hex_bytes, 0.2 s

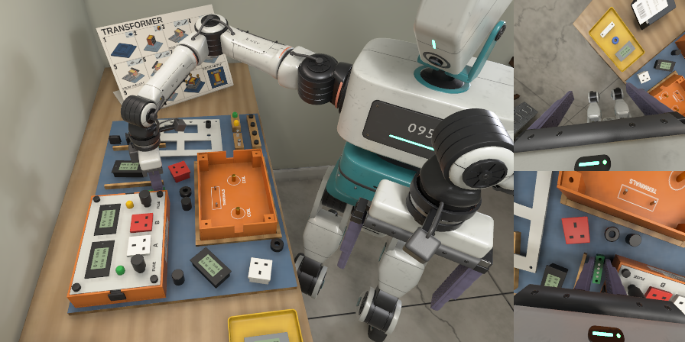R -243 732 633, 0 100 0, 31 0 -95, 25. L 214 477 248, 0 100 0, -89 0 45, 128. Base. Camera 771, 3 72 70, 100 -4 0

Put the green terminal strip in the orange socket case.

8017FF83C800800800CDA800800800800800800000800800800
